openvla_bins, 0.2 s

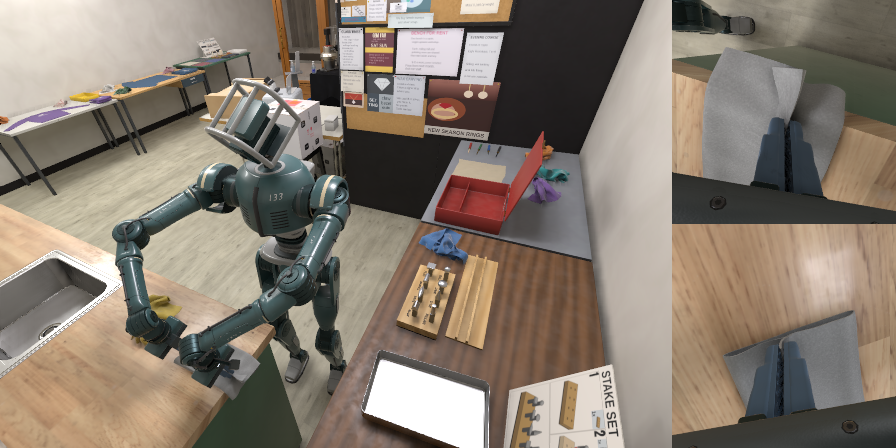R -492 399 1042, 18 62 76, 43 -75 51, 3. L -321 444 963, 17 63 76, -43 74 -51, 3. Base. Camera 1005, -7 -79 -61

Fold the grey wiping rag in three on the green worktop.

129 128 128 128 128 128 13 127 128 128 128 128 128 11 128 128 128
